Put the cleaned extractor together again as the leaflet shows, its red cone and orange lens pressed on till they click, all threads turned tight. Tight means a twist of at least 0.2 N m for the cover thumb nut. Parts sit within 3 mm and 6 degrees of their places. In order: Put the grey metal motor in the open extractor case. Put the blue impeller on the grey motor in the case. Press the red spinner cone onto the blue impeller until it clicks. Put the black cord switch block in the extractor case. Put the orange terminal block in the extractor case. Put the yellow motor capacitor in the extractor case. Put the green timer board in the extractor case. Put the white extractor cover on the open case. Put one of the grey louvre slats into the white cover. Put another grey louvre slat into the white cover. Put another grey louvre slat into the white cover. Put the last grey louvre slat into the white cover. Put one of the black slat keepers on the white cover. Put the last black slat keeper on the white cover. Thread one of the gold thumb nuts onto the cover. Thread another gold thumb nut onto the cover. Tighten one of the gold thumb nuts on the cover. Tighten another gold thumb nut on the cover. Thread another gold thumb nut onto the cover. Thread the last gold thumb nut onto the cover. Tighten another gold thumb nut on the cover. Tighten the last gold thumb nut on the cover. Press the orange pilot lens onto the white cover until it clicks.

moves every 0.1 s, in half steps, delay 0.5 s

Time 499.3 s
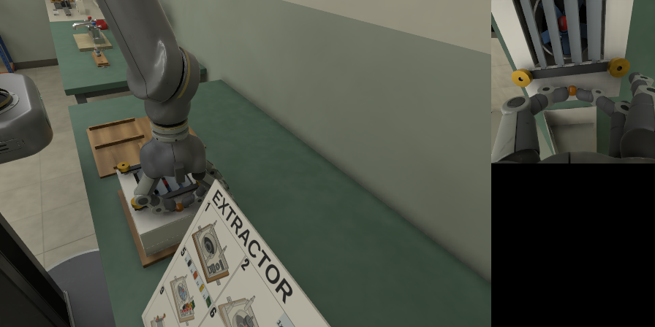C539 R473605343499600499593502537010t500481658i530605671m500514661r470606670e423456374

hold
R500496500t500502499m500497498
Rt500500499m500499500
R500496500t500498500m500502500
R500492500t500497500m500503500
R500474500t500495500i500501499m500506500r500501499
R500454500t500488500i500510494m500513500r500510494
R498434500t500483502i500514490m500519501r500513491
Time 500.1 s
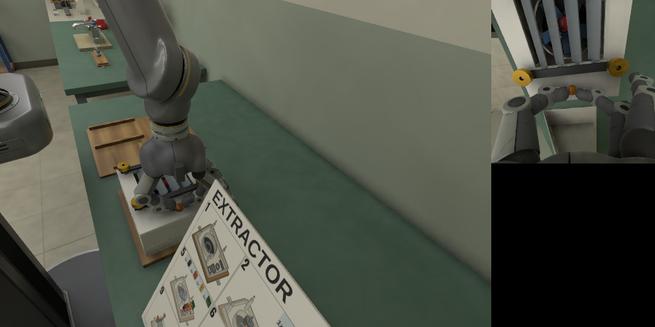C539 R473604343498600499593502537010t500481659i530605671m500514661r470606670e423456374

R496422502t500486501i500514490r500514490
R490416503i500510492r500510492
R482416502
R473420503i500503497r500504497
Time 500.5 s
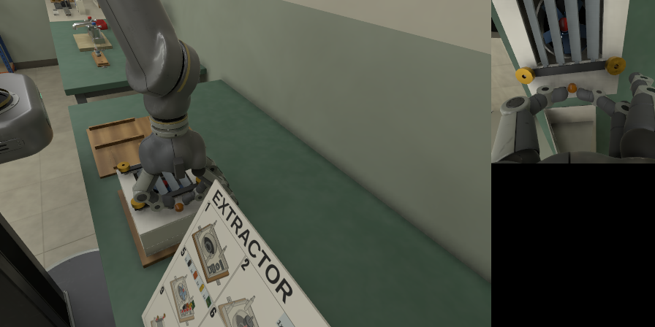C539 R473601343499600499593502537015t500479659i530605671m500517661r470606670e421455374

R469428504
R475446503i500501499r500501499
R484466502
R492482501i500503497
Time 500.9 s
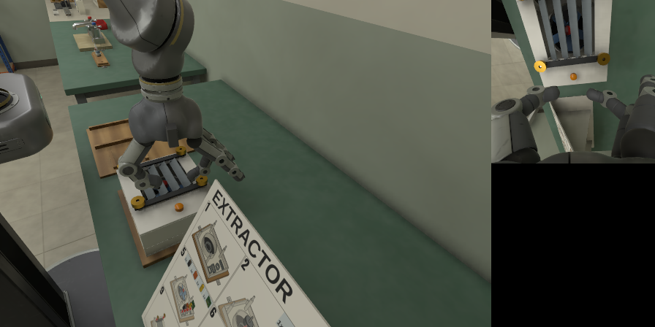C539 R472585343499600499593501537047t500464660i530621660m500534662r470620660e406448373

R496492502i500504496
R498496502
Ri500503497
R500498500
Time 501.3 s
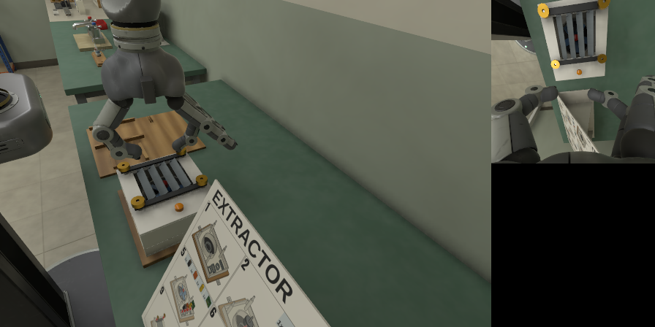C539 R466569343500600499593501537050t500462660i530621661m500536662r470624657e389443367

hold
Ri500503497
hold
Ri500503497
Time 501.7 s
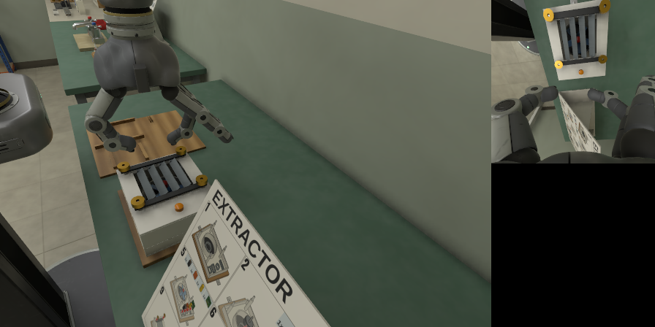C539 R465567344499600499593502537050t500462660i530621660m500536662r470624657e386443366

Ri500503497
Ri500503497
Ri500503497
Ri500503497
hold
Ri500505496
hold
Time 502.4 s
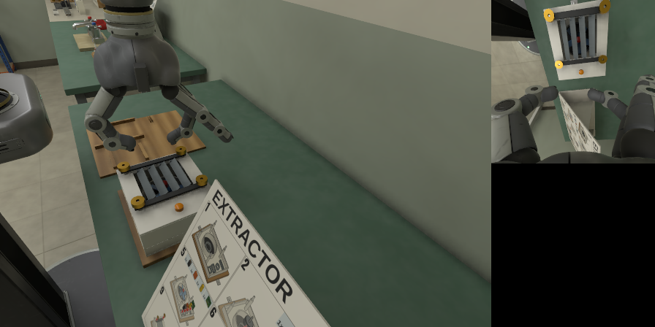C539 R465567344499600499593502537050t500462660i530618663m500536662r470624657e386443366

hold
Ri500505496
Ri500504496
hold
Ri500504496
Ri500503497
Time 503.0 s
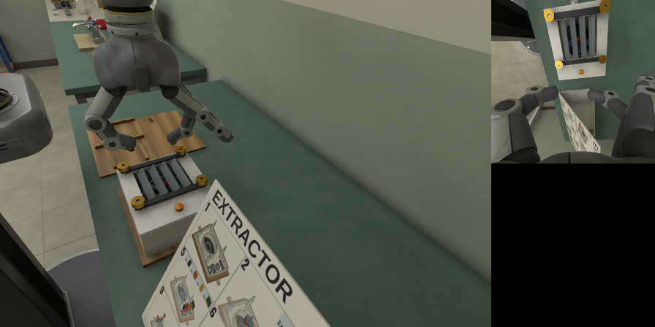C539 R465567344499600499593502537050t500462660i530618663m500536662r470624657e386443366

hold
hold
Ri500503497
hold
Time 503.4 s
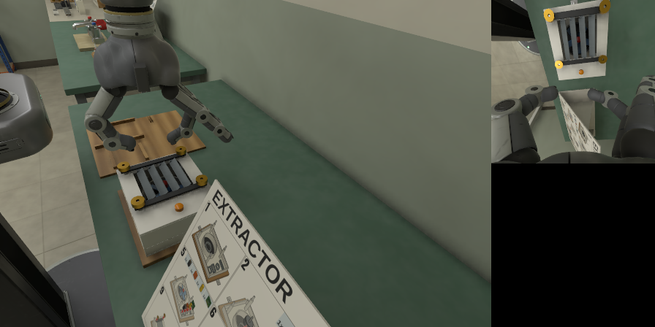C539 R465567344499600499593502537050t500462660i530621660m500536662r470624657e386443366

Ri500503497
Ri500503497
Ri500503497
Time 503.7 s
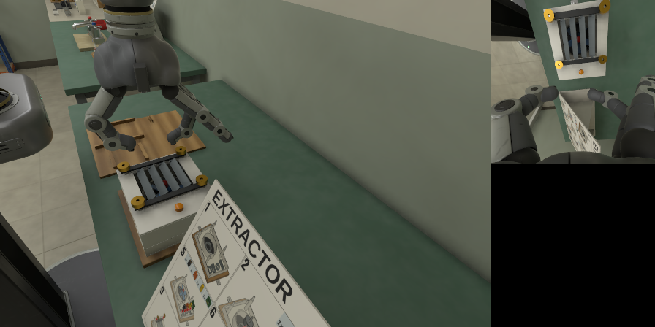C539 R465567344499600499593502537050t500462660i530620661m500536662r470624657e386443366

Ri500507494
hold
Ri500507494
done
